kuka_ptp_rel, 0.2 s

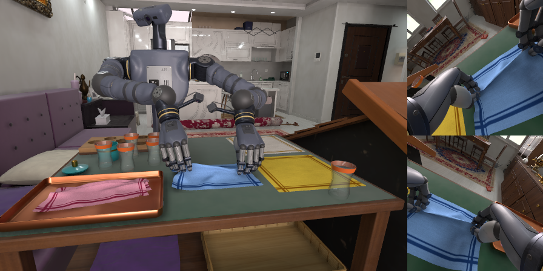R joints 78 -6 -87 48 51 -53 66, 687 142 40, 1 24 -97, 100 7 2, 0, tips 16 46 122, 21 58 125, 4 55 124, -12 52 121, -27 54 109. L joints 56 46 -55 81 47 -61 37, 670 300 18, 3 -7 -100, -100 -6 -2, 0, tips 15 -43 122, 21 -56 125, 4 -55 124, -12 -52 122, -27 -54 109. Torso joints 575. Base. Camera 1282 155 286, -96 5 -26, 6 100 0

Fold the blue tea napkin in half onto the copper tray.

R: PTP_REL {A1 0.28, A2 0.26, A3 0.09, A4 0.78, A5 -0.30, A6 -0.40, A7 0.43}
L: PTP_REL {A1 0.10, A2 0.43, A3 0.69, A4 0.34, A5 1.13, A6 0.11, A7 -0.24}
